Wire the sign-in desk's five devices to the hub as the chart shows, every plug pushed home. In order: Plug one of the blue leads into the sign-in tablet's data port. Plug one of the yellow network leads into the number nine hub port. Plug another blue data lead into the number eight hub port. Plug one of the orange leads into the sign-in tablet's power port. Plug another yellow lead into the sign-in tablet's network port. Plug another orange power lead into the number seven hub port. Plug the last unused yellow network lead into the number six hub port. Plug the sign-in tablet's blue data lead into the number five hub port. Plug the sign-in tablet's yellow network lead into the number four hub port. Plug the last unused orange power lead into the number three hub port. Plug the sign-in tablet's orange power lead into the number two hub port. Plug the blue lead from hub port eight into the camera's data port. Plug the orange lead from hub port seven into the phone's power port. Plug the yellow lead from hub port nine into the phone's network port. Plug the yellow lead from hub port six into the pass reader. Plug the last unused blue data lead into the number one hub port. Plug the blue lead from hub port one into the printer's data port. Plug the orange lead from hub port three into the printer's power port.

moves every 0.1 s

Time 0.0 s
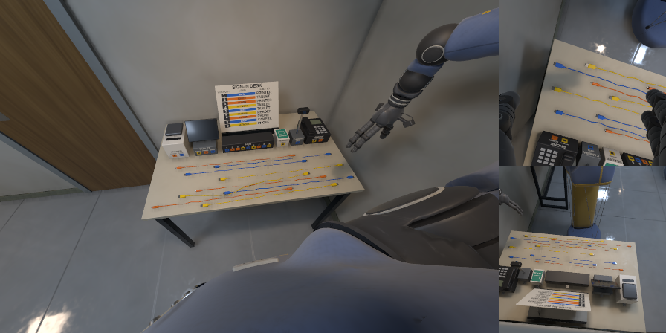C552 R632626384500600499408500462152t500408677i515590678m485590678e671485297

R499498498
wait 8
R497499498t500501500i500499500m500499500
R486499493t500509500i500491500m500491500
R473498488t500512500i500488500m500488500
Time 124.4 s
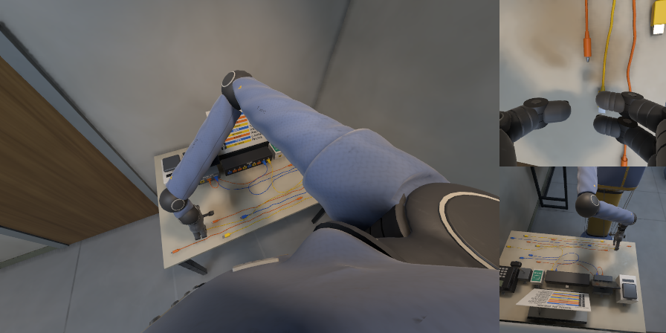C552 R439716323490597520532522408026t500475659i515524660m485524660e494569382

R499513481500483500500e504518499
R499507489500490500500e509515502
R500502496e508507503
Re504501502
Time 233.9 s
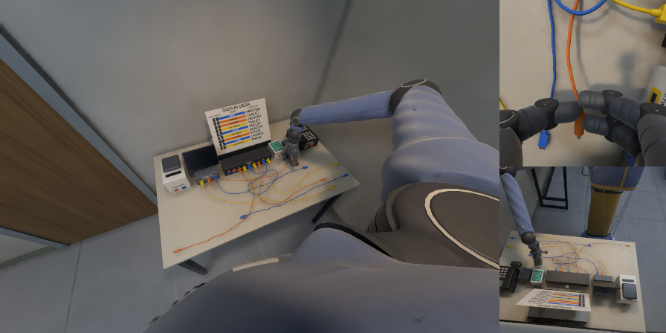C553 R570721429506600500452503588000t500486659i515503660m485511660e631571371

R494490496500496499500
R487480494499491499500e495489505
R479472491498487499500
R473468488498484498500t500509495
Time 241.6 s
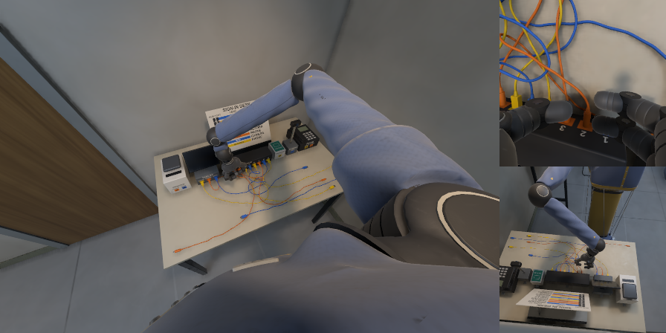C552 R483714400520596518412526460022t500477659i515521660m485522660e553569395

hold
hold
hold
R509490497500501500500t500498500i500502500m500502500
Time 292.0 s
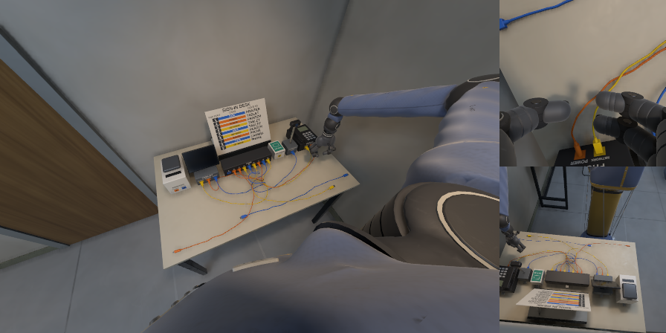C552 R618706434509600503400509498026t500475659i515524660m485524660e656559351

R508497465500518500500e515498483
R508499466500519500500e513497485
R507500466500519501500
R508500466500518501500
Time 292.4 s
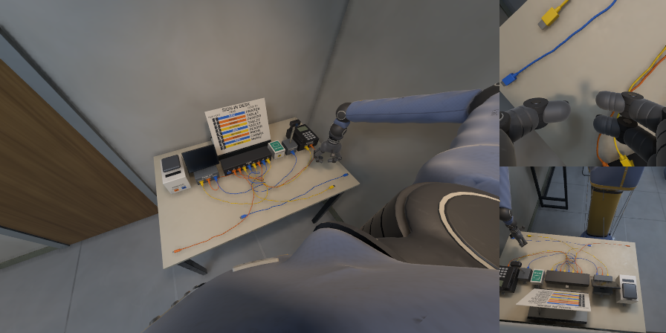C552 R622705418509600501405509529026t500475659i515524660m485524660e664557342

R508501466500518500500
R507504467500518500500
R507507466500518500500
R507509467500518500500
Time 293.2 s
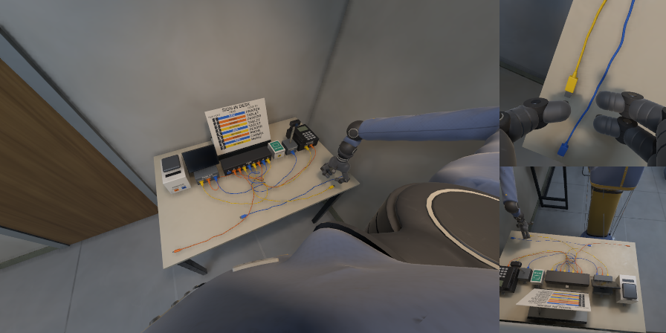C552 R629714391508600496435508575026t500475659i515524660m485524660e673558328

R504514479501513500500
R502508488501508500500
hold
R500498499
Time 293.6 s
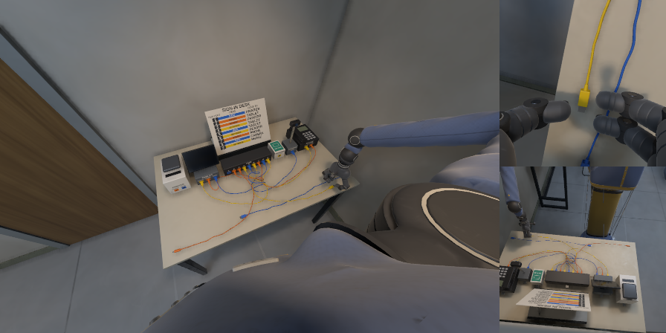C552 R630719385508600496445508583026t500475659i515524660m485524660e674559327

R500498499
R500500499
R500509498
R500518497500501500500e492505513
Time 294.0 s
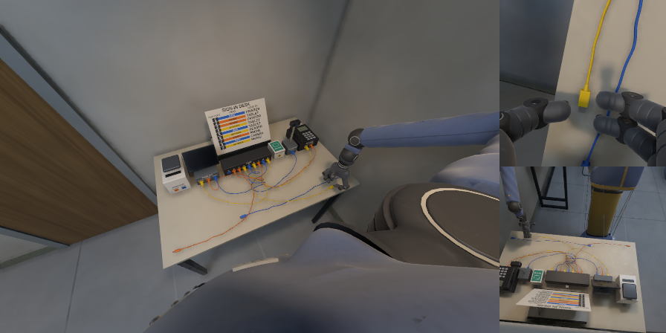C552 R630720385508600496445508583026t500475659i515524660m485524660e673559327

R501522497e491506514
R500520498e491507513
R500517497
R499513498
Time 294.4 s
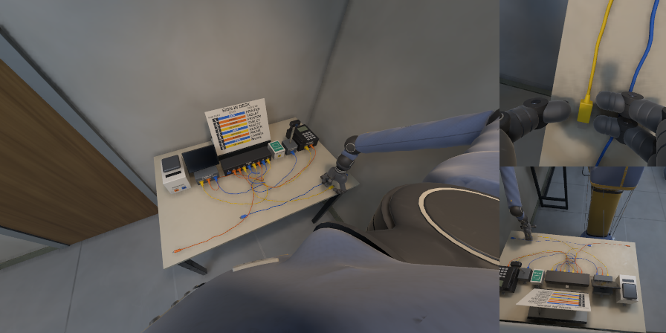C552 R631731384508600495445508583026t500475659i515524660m485524660e670562332

R500509499501501500500
R500506498
hold
Ri500501503
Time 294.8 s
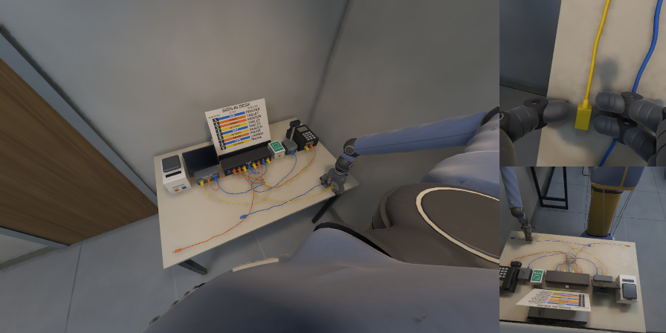C552 R631733385508600497446507584025t500475659i515523658m485523659e669563334

hold
Rm500501501
Rt500505500i500498503m500497501
Ri500497502m500496501
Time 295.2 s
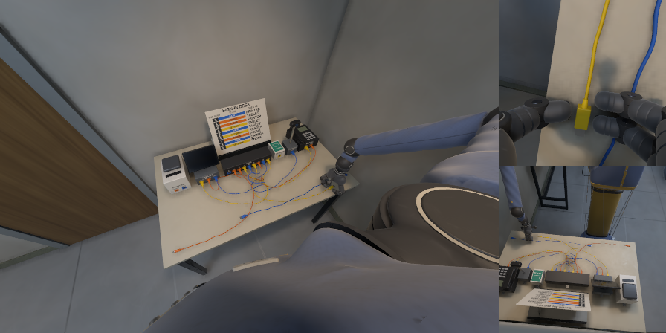C552 R631733385507600497446507584022t500477658i515521658m485522660e670563333

R500502497t500505500m500496501
Rt500503500i500497501m500495500
Rt500503500i500497501m500496500
Rt500503500i500497502m500496501
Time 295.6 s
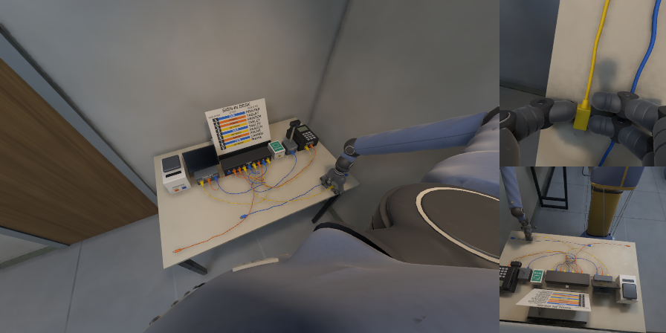C552 R631733385507600497446507584013t500482659i515518658m485517659e670563333

Rt500499500m500499501
Rt500498500i500498502m500501501
Ri500497502
hold
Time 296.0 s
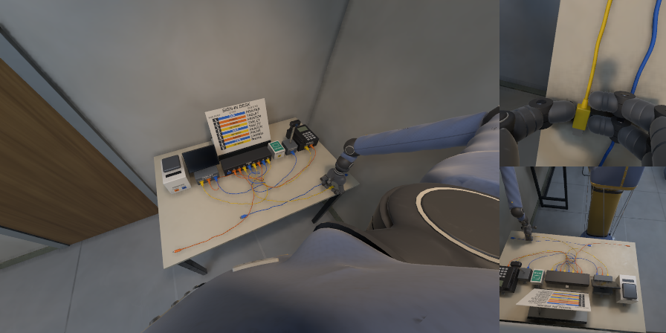C552 R631733385507600497446507584013t500480659i515515658m485517659e669563334

Ri500497502
Ri500497502
Ri500497502
Ri500497502
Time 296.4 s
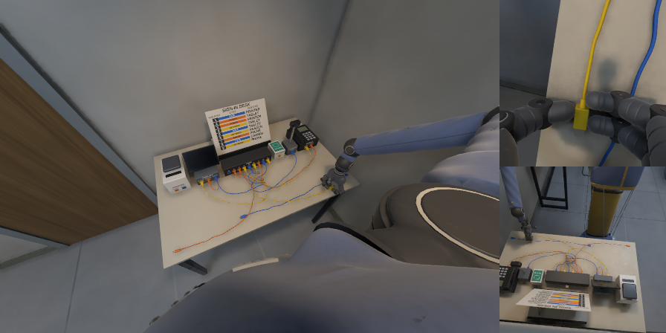C552 R631733385507600497446507584012t500480659i515511658m485517659e669563334

Rt500501500i500502502
Rt500508496i500497499m500495498
Rt500514492i500493496m500490495
Rt500518490i500488494m500486493
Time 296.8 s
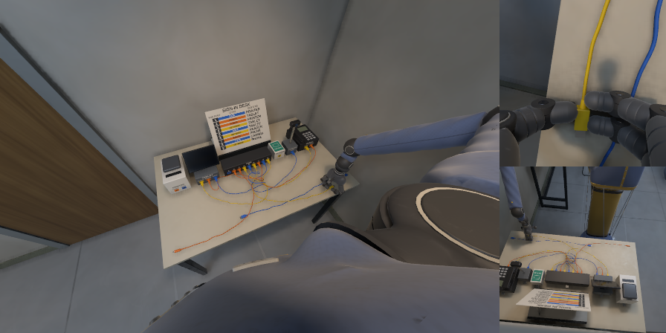C552 R631733385508600497446507584008t500483657i515511658m485516659e669563334

hold
hold
hold
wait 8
R500497498
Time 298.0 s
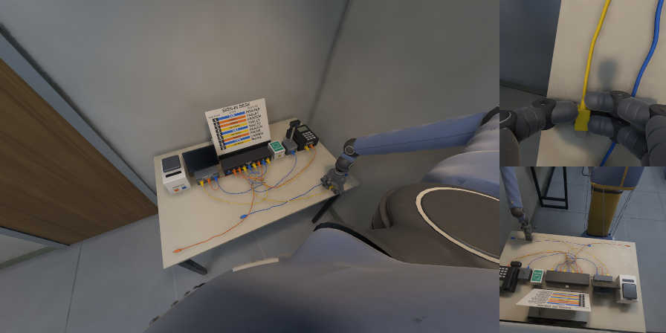C552 R631733385508600496446507584007t500484657i515511658m485516659e669563334

R500492498
R499485499
R499479499
R500475498
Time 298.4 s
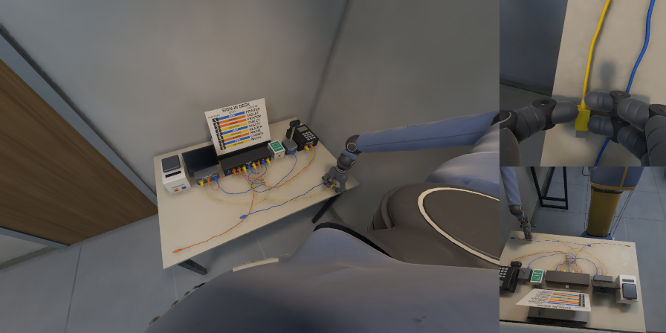C552 R631727384508600496446507584007t500484658i515511658m485516659e671561330

R499474498
R499482499
hold
hold
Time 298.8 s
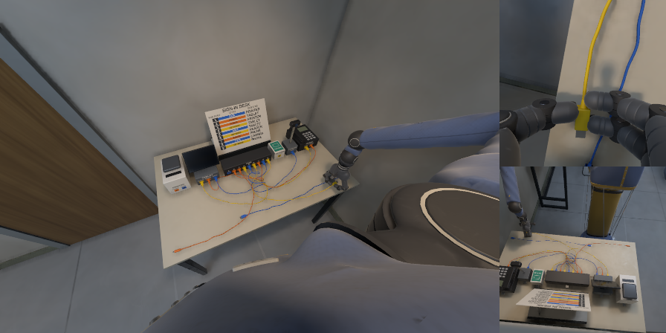C552 R631721385508600496446507584007t500484658i515511658m485516659e674559327

hold
hold
hold
hold
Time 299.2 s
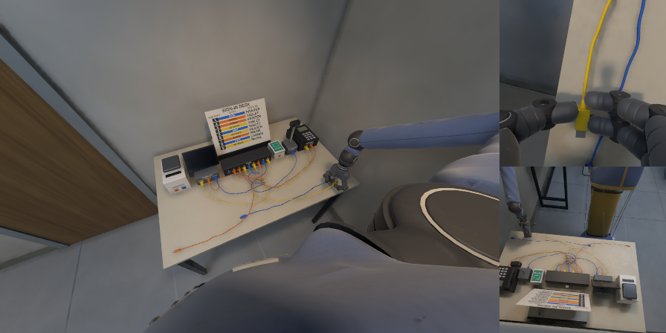C552 R631721384508600496446508584007t500484658i515511658m485516659e673559327

hold
hold
R494488502500495501500
R488478506500490501500
R483471510501486501500
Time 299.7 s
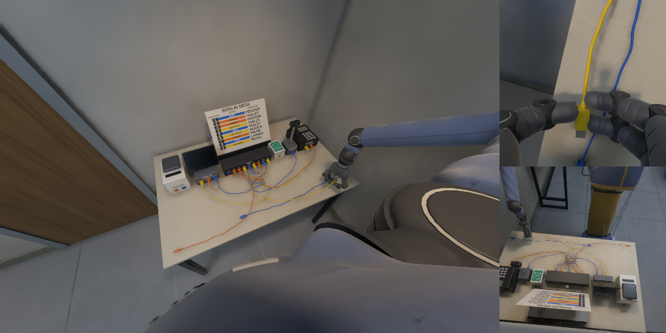C552 R628717386507600497440507580007t500484658i515511658m485516659e674558326

R478469513501484501500
R473471516500483501500
R469476519500482501500
R467483521500482501500
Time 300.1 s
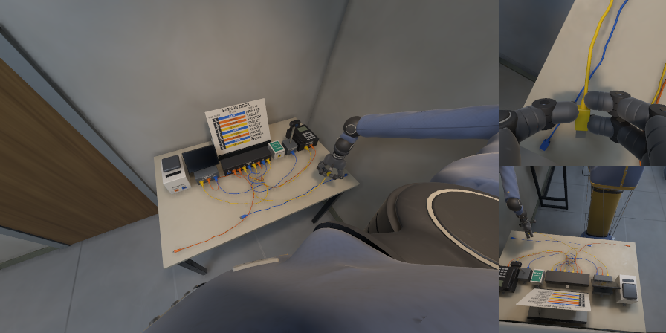C552 R617705394506600500421505562007t500484658i515511658m485516659e673557329

R465489522500482501500e483501527
R463492523500483501500e480501530
R463495523500483501500e478502531
R464498522500482501500
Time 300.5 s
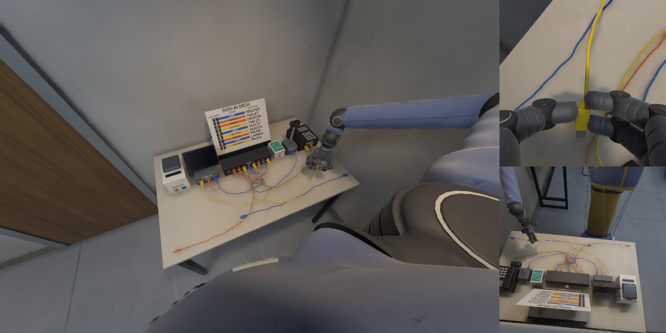C552 R602702404504600501408503539007t500484658i515511658m485516659e665558340

R464498522500482501500
R463498523500483501500
R463499523501483501500
R464502522501482502500
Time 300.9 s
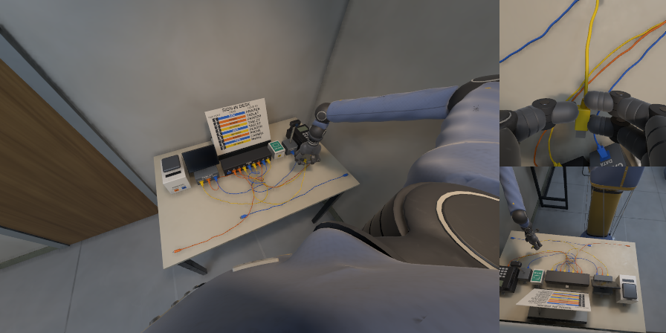C552 R586702414502600501401502513007t500484658i515511658m485516659e654559353

R465505521500482502500e471504528
R466512521500482501500e467505530
R468518520500482501500
R474526516500483501500
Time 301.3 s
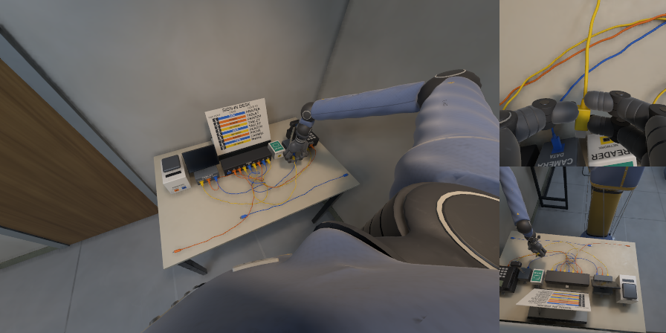C552 R572708424500600501401500485007t500484658i515511658m485516659e641562365

R481532512500483501500
R484533511500484501500
R487529512500486501500
R488521514501490501500e474512515
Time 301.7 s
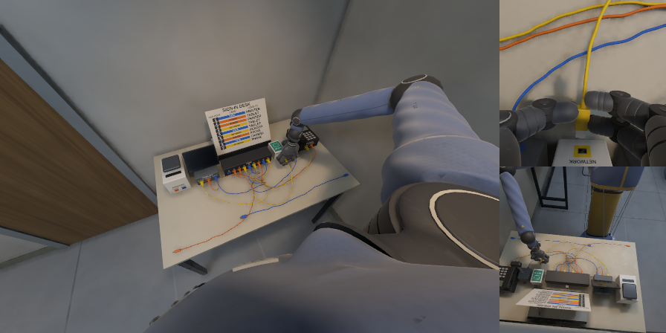C552 R564723430498600499408498462007t500484658i515511658m485516659e629569372

R489514515e477509513
R491506515501499500500e481508510
R495502511
R497498506
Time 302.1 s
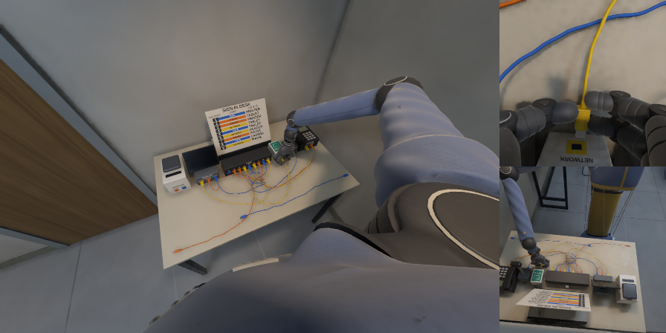C553 R561728436498600499409498458007t500484658i515511658m485516659e622572376

hold
hold
R499499502500500501500
R499500505
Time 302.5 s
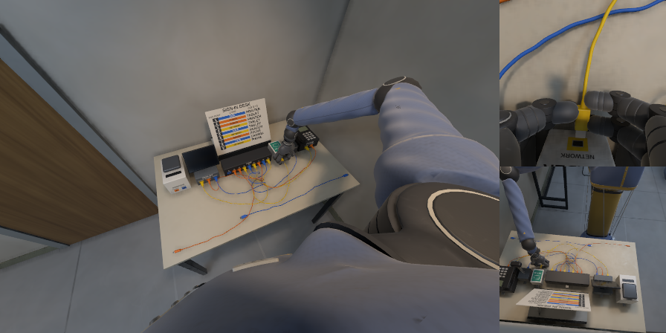C552 R560728438497600499409497458007t500484658i515511658m485516659e621572377

R498500505
R497498505
R497498503
R498498502
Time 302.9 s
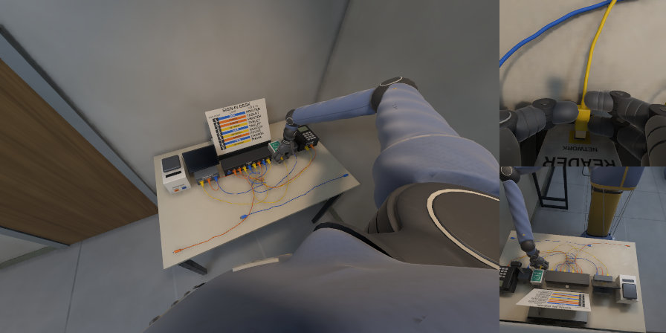C553 R560728440497600499409497458007t500484658i515511658m485516659e619572378

R499498502
R499498502
hold
hold
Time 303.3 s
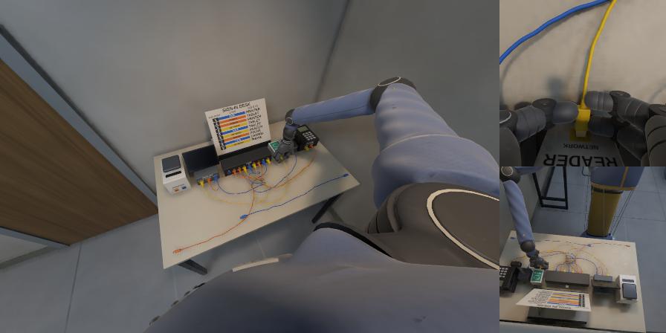C552 R560728441497600499409497458007t500484658i515511658m485516659e619573378

R498498502
R497498504
R496497507
R495497508
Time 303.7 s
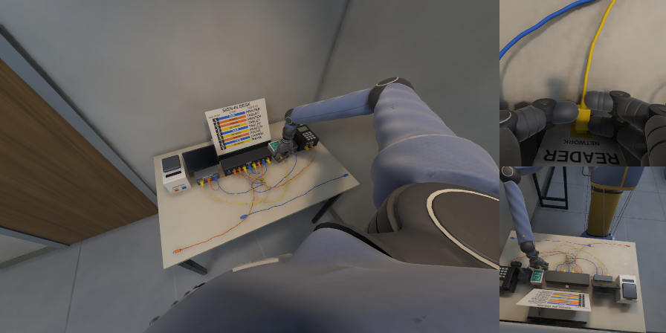C552 R559728443497600499409497458007t500484658i515511658m485516659e617573379

R494497509
R494497509
R495497507t500516490i500487494m500485493
R496497506
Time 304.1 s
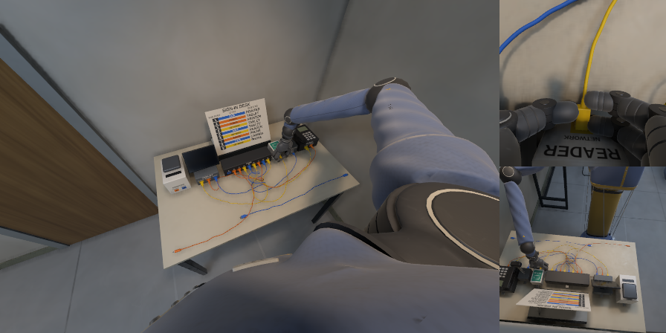C552 R558728444497600499409497458007t500484658i515511658m485516659e616573380

R498498503
R499498499
R499498499
R499498499
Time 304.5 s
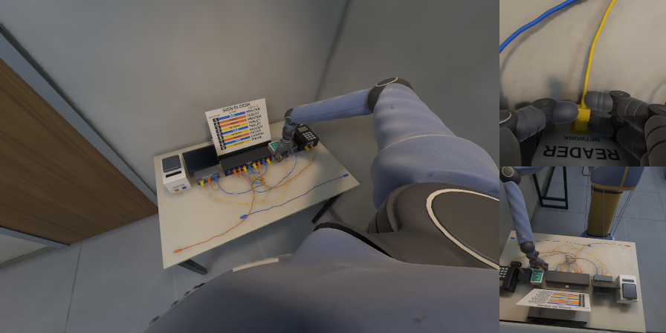C552 R559728443497600499409497458007t500484658i515510659m485516659e617573379

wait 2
Rt500515491i500489494m500487494
R499498498t500507496i500498498m500494497
R498498498t500497500i500507501m500503500
R498498498t500493501i500511501m500506500
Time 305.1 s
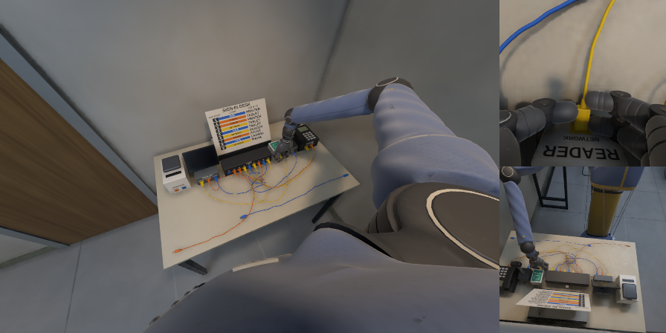C553 R559728443497600499409497458009t500483658i515512659m485516660e617573379

R497498498t500493501i500511502m500506501
R497498498t500494501i500506501m500505501
Rt500498500m500504501
R499498498t500501500
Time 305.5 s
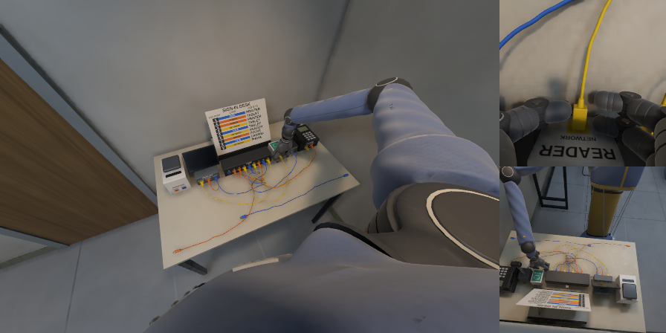C552 R558728443497600499409497458024t500476659i515522660m485522660e617573379

R500495498
R500490498t500501500m500499500
R501484495m500498500
R503480491
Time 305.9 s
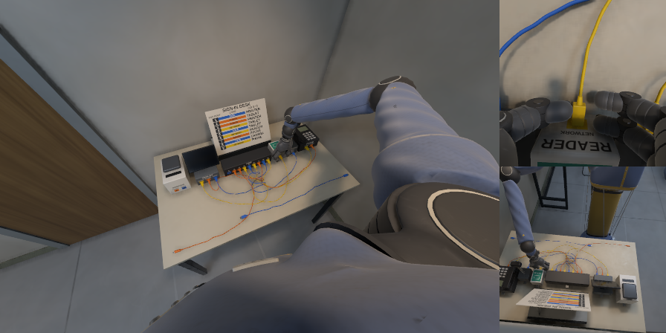C553 R558724442497600499409497458023t500477659i515522660m485523660e619571378

R506475485e516486493
R507473480e518485492
R506482485
R502493494
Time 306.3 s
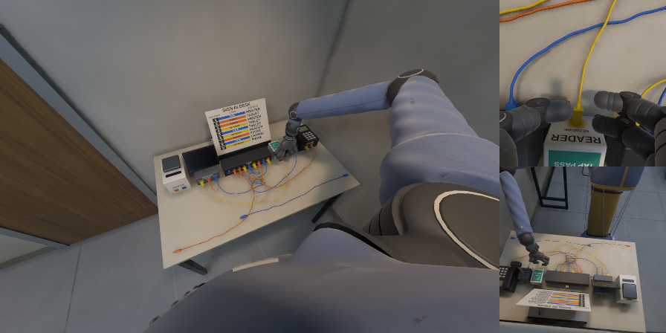C552 R561715436497600500409497458022t500477659i515522660m485522660e627565374

hold
hold
hold
hold
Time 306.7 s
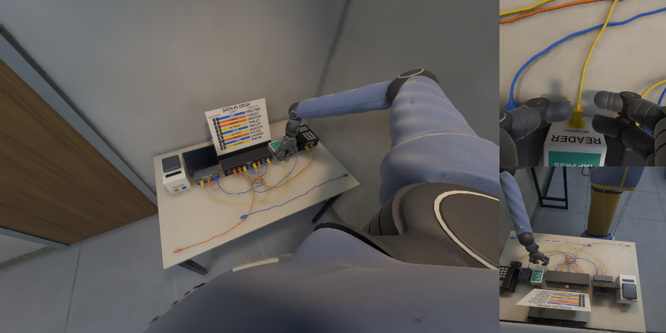C553 R561715436497600499409497458022t500477659i515522660m485522660e627565374

hold
hold
hold
R510492495500501500500t500498500i500502500m500502500
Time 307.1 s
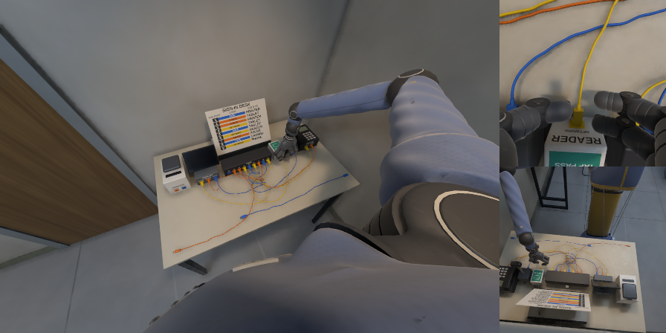C552 R561715436497600499409497458022t500477659i515522660m485522660e627565375

R521486491500503500500
R529483487501509499500
R533483485501514499500
R536486485501517498500
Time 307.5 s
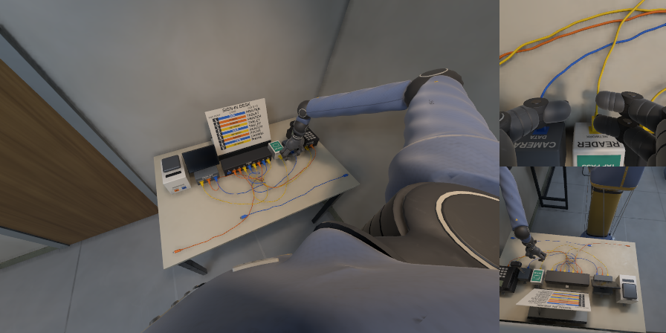C552 R572709431498600501405498470026t500475659i515524660m485524660e638562367

R537488486501517498500
R537491488500517498500e522496481
R539493488500517498500e520496482
R540496489500517498500e519498482
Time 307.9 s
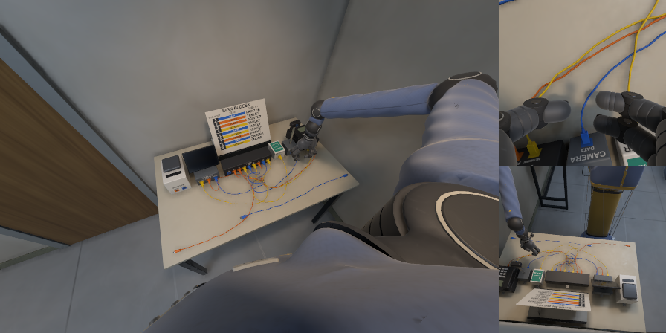C552 R589706426501600502400501495026t500475659i515524660m485524660e649560357

R540498489500517498500e518500482
R539498489500517498500e515500485
R539499489500517497500
R540499490500518497500
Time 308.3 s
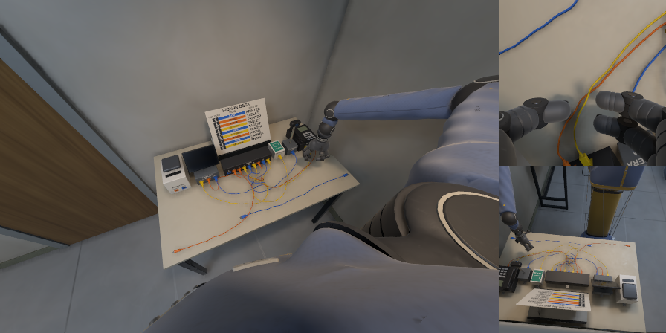C552 R606705422504600501402504521026t500475659i515524660m485524660e657559349

R540499490500518498500
R540499489500517498500
R539499489499516498500
R539499490499517498500
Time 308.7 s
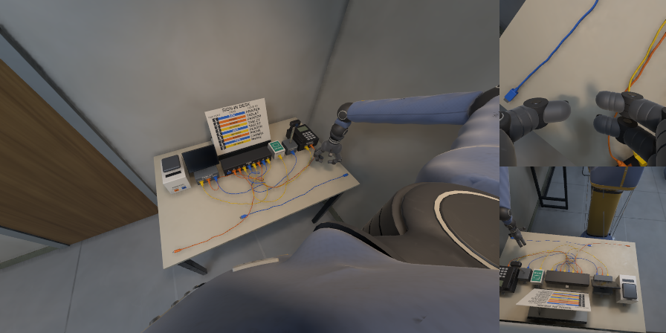C552 R624706418507600499412507546026t500475659i515524660m485524660e664559341

R540500490499517497500
R539503489499517497500
R539505490499517498500
R538508490499517498500e501501499
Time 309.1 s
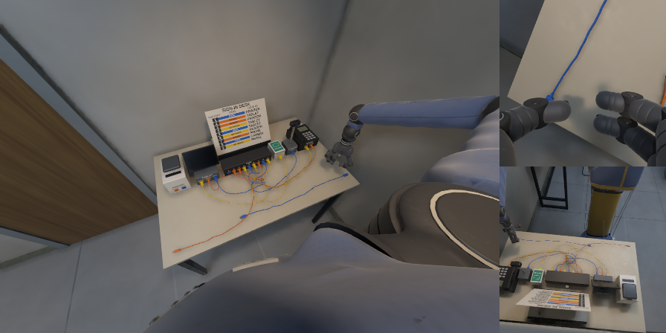C552 R642708414510599495427511567026t500475659i515524660m485524660e668559336

R536512490499517498500
R532515491499516498500
R528517491499515498500
R523516492499512499500
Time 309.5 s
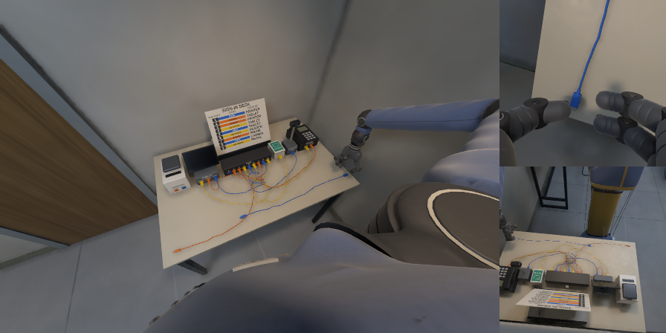C552 R656715411510599490446514583026t500475659i515524660m485524660e667560336

R518513494500510499500
R510506496500506499500
R503500497
hold
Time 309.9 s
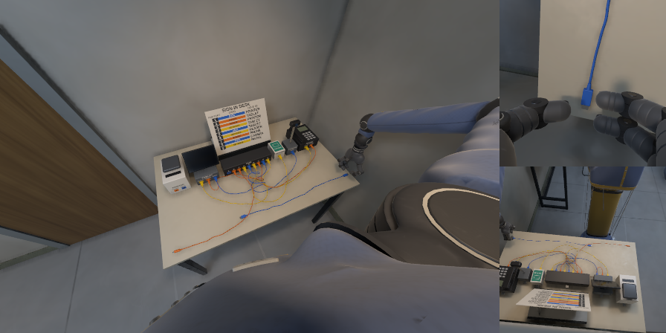C552 R661719409510599488454515588026t500475659i515524660m485524660e667562337

hold
hold
hold
R499499499
hold
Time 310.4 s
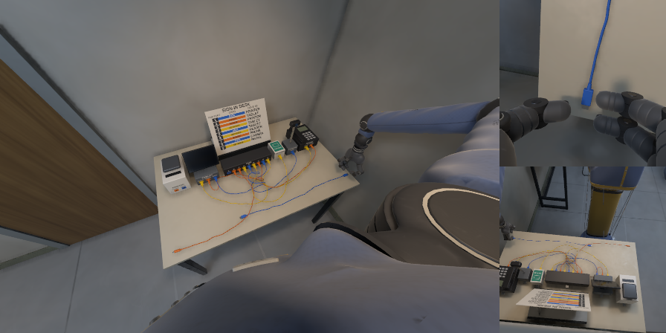C552 R661719409510599489454515588026t500475659i515524660m485524660e667562337

hold
R499498499
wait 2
R500508497
R500518496
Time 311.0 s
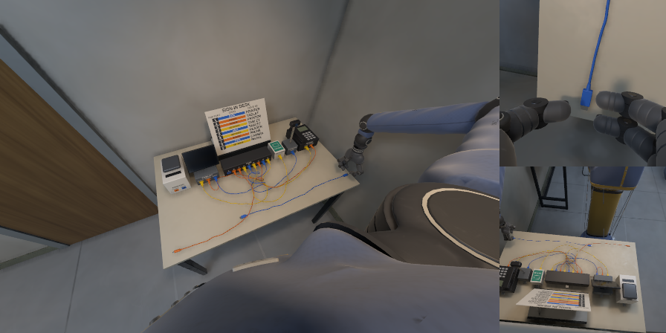C552 R661721409510599488454515588026t500475659i515524660m485524660e666562338

R499522497
R499520498501501500500
R499516498
R500512498
